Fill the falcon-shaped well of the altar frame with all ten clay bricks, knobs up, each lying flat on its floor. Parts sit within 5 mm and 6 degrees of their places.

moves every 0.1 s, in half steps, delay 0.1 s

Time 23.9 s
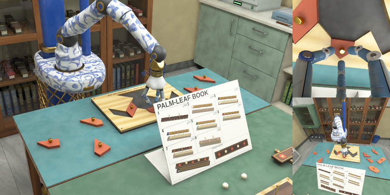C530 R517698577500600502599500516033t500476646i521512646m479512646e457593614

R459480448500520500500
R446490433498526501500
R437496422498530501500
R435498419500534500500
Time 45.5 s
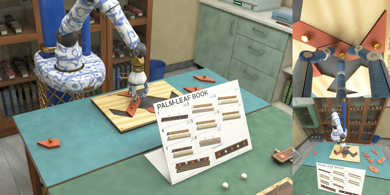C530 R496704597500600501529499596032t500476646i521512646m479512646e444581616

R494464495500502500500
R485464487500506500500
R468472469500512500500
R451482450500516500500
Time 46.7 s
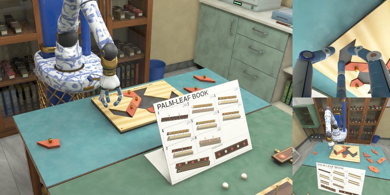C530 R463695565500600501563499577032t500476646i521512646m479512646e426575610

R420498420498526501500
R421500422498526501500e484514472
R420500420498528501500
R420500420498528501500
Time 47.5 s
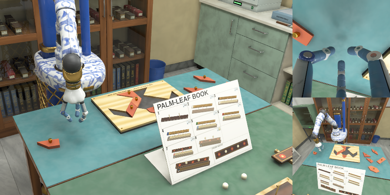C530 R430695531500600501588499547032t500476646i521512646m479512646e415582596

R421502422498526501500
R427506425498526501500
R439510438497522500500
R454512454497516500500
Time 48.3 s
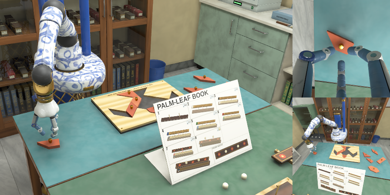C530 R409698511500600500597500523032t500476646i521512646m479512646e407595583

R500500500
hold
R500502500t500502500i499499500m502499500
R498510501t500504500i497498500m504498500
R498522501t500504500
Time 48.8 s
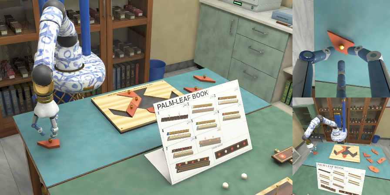C530 R409699511500600500597500524029t500478646i520512646m480512646e407596582

R498532501t500504500i497498500m504497500
R498536501t500504500i497498500m504497500
R498532501t500504500i497498500m504497500
R501524502t500504500i497498500m504498500
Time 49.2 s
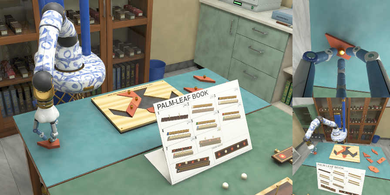C530 R409705511500600500597500524021t500482646i517510646m484509647e407598581

R501514502t500504500i497498500m504498500
R500508500t500504500i497498500m504498500
Rt500504500i497498500m504497500
Rt500499500i497498500m504497500
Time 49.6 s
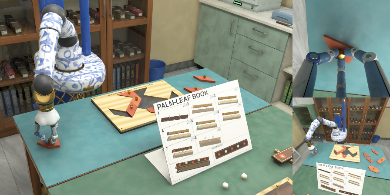C530 R409708511500600500597500524013t500486647i514508646m488507647e407599580

Rt500503498i496498498m505497497
Rt500510494i488493492m513492491
Rt500518490i480489486m521488484
Rt500519490i478488485m523487484
Rm522488484
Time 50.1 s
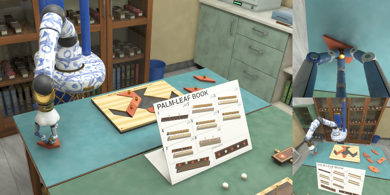C530 R409708511500600500597500524008t500488645i512507645m490505646e407600580

Rt500515492i482489488m519489487
Rt500512494i485491491m515491490
hold
R500498500
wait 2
R500486500
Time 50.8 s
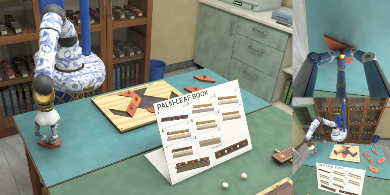C530 R409708511500600500597500524009t500488646i512507645m490506646e407600580

R500474500
R501460502
R502450503
R511446511500496500500t500514492i483489489m518490488
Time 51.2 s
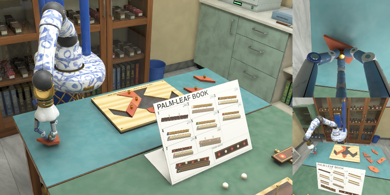C530 R409702511500600500597500523009t500488646i512507645m490506646e407597581

R524452524500492500500t500516491i481488487m520489486
R546466543500486500500t500518490i479487485m522488484
R564480559502482499500
R574492572502480499500t500517490
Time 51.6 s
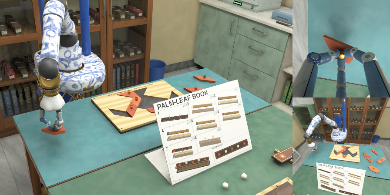C530 R416694517500600499595500530008t500488646i512507645m491506646e409590587

R579498575500478500500
R581500579500476500500
R581500579501476502500e535472541
R581498579503476500500e534476540
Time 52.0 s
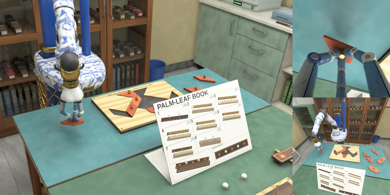C530 R432693533500600499589500545008t500488646i512507645m491506646e414582597

R583498577502476499500e529478538
R581500579500476500500
R580500577500476500500
R582500576501476502500
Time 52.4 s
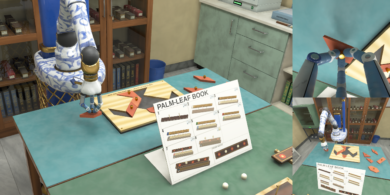C530 R449693549500600499580501560008t500488646i512507645m491506646e421577605

R582498576503476500500
R583498577502476499500
R581498579500476500500
R580500577500474500500
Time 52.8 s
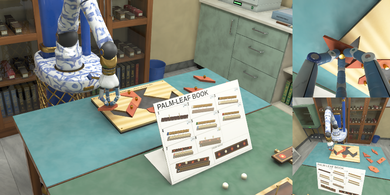C530 R467693565500600499568501573008t500488646i512507645m491506646e426575611

R580500577500476500500
R580500577502476499500i478487485m521487485
R583498577502476499500
R583500577500476500500
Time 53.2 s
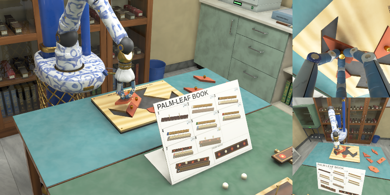C530 R484693582500600499554501584008t500488646i512507645m491506646e433575616

R582500576500476500500
R579504575500476500500
R574510569502478499500
R561516556502482499500
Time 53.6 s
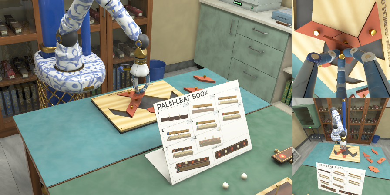C530 R500694597499600498539502592008t500488646i512507645m491506646e441577620

R544522540500488500500e537518512
R523524523499494498500
R510522510
R501516502
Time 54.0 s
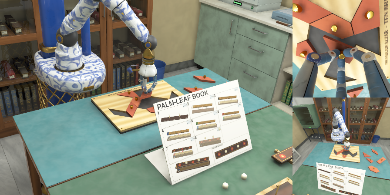C530 R508699605499600498532502595008t500488646i512507645m491506646e449581622

R499510498
R499506498
hold
hold
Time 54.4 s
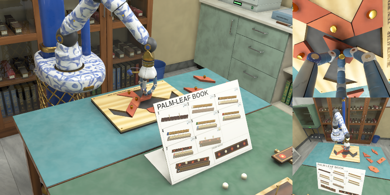C530 R508701605500600498532502595008t500488646i512507645m491506646e450582622

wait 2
R500500503
R500502503501502502500
R500504500
R499504498
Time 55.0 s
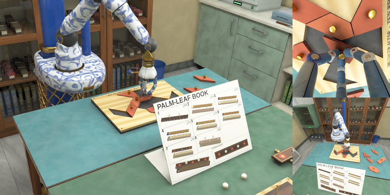C530 R509701605499600499533501594008t500488646i512507645m491506646e451583621

R500504500
R498504501
R500504500
R500504500
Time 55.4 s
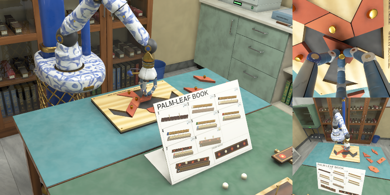C530 R508703605499600499533501594008t500488646i512507645m491506646e451583621

R500506500
R498506501
R498506501
R500506500
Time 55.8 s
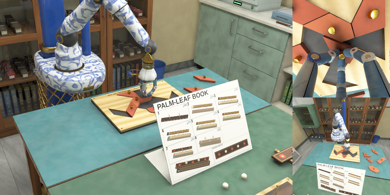C530 R508704605499600499533501594008t500488646i512507645m491506646e451583621

R500506500
R500506500
R498504501
hold
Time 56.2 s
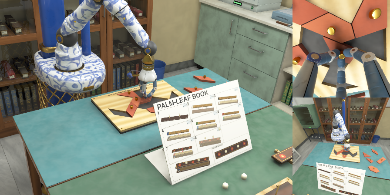C530 R508705605499600499533501594008t500488646i512507645m491506646e452584621

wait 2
Rt500509496i488493494m511493494
Rt500501500i499500500m501500500
Rt500499500i501500500m499500500
Rt500499499i501501499m499501499
R500500500t500498499i501501499m499501499
Rt500498499i502501499m498501499
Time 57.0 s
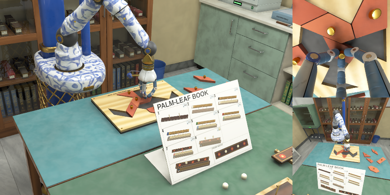C530 R508705605499600499533501594013t500486646i514508646m488507646e452584621

Rt500490500i508505500m491505500
Rt500491501i508504501
Ri505503501
Rm496502501
R500496500
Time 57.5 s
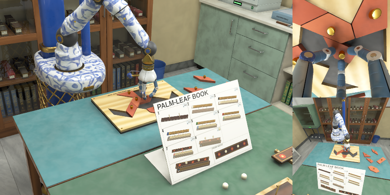C530 R508705605499600499533501594030t500477646i521512646m481511646e452584621

R500490500t500499500
R500476500
R498458501
R500442500
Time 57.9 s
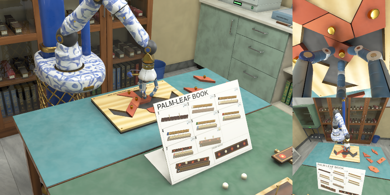C530 R508702605499600499533501594032t500476646i521512646m479512647e450582622

R497438500
R499444498502500499500
R500458500
R500474500
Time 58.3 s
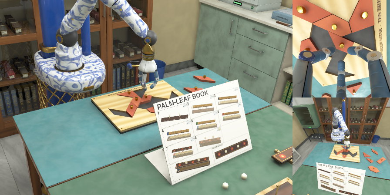C530 R508690605500600499533501594032t500476646i521512646m479512647e444577624

hold
hold
hold
hold
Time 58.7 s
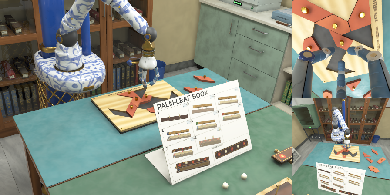C530 R508688605500600500533500594032t500476646i521512646m479512647e444577624

hold
B500502500
B500507500
B500512500
B500517500
B500521500
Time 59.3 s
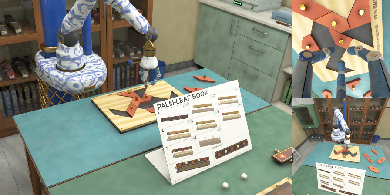C530 R510688607500600500533500594032t500476646i521512646m479512647e446577625

B500526500
B500531500
B500535500
B500539500
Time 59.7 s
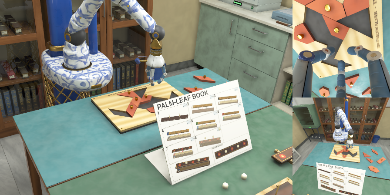C530 R521688613500600500533500594032t500476646i521512646m479512647e458577633

B500542501
B500546501
B500548500
B500551500
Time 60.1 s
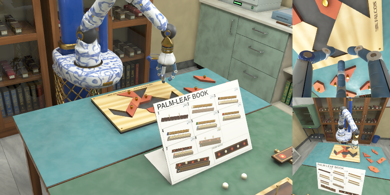C530 R534688621500600500533500594032t500476646i521512646m479512647e470577640

B500553500
B500554500
B500555500
B500556500
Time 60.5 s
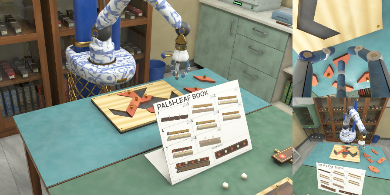C530 R555688634500600500533500594032t500476646i521512646m479512647e493577654

B500556500
B500555500
B500554500
B500553501
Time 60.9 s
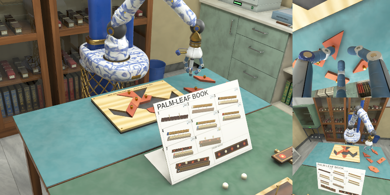C530 R572688645500600499533500594032t500476646i521512646m479512647e508577664

B500551501
B500548500
B500546500
B500543500
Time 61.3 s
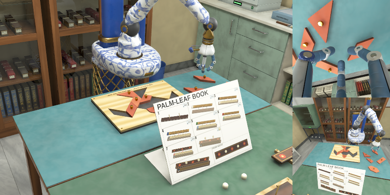C530 R590688656500600499533501594032t500476646i521512646m479512647e526577675

B500540500
B500535500
B500531500
B500527500
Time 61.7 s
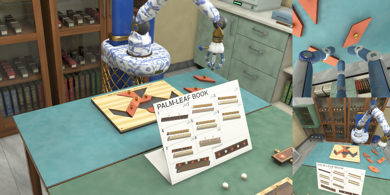C530 R606688666500600499533501594032t500476646i521512646m479512647e542577685

B500523500
B500518500
B500513500
B500507500
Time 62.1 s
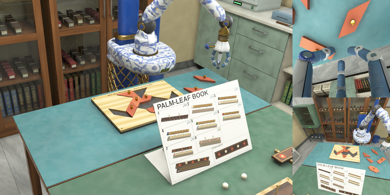C530 R613688670500600499533501594032t500476646i521512646m479512647e548577689

hold
hold
hold
hold
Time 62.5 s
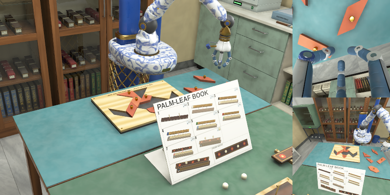C530 R614688671500600500533500594032t500476646i521512646m479512647e550577690

R498500501500502500500
R496500501500506500500
R491502502500514500500
R484506502500520500500
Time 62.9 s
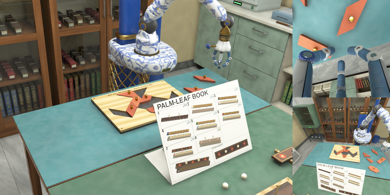C530 R614688671500600499536501593032t500476646i521512646m479512647e549577690

R478508504500528500500
R474508505500534500500
R472508506500536500500
R471508505500538500500
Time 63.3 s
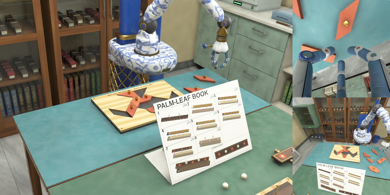C530 R610690672500600499552501586032t500476646i521512646m479512647e548575692

R474508505502538499500
R474510505502536499500
R474510505500536500500
R472508506501538502500
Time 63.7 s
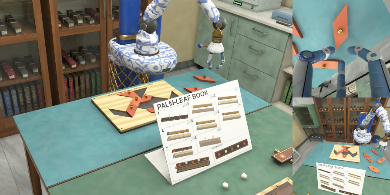C530 R604692673501600500573500569032t500476646i521512646m479512647e546573694

R472508506501538502500
R474508505500536500500
R474512505500534500500
R475516507500534500500
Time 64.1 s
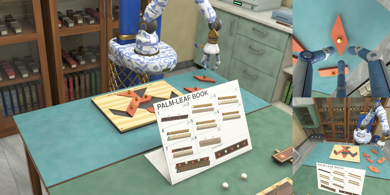C530 R598693675500600500588500547032t500476646i521512646m479512647e544572696

R478518504500528500500
R485518504500520500500
R491516502500512500500
R496512501501506502500
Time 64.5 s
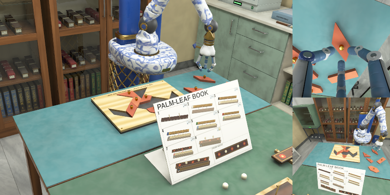C530 R594697676500600500596500527032t500476646i521512646m479512647e545572697

hold
hold
hold
R505510496499500498500t500504500i497498500m504497500
